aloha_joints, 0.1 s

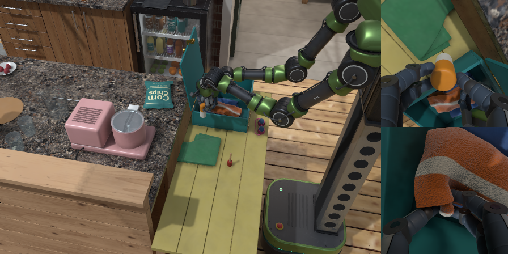R joints -4 17 69 16 -43 155, 651 -157 76, 9 0 -100, -92 -37 -9, 4, tips 0 -10 146, 12 13 147, -12 9 148. L joints -20 28 77 16 -67 156, 654 -12 214, 0 0 -100, 74 -67 0, 24, tips 0 21 145, 12 -21 146, -12 -19 146. Torso joints 760. Base. Camera 441 1347 1472, 14 -68 -72, -98 -20 -1
[-0.341, 0.486, 1.343, 0.273, -1.178, 2.730, 0.19, 0.000, 0.021, 0.145, 0.012, -0.021, 0.146, -0.012, -0.019, 0.146, -0.077, 0.293, 1.211, 0.279, -0.753, 2.698, 0.03, 0.000, -0.010, 0.146, 0.012, 0.013, 0.147, -0.012, 0.009, 0.148, 0.760, 0.000, 0.000, 0.000]

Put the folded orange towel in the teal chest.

[-0.342, 0.486, 1.344, 0.273, -1.178, 2.730, 0.07, 0.000, 0.011, 0.142, 0.012, -0.011, 0.143, -0.012, -0.012, 0.144, -0.091, 0.283, 1.231, 0.290, -0.740, 2.673, 0.00, 0.000, 0.019, 0.128, 0.012, -0.009, 0.136, -0.012, -0.016, 0.135, 0.760, 0.000, 0.000, 0.000]
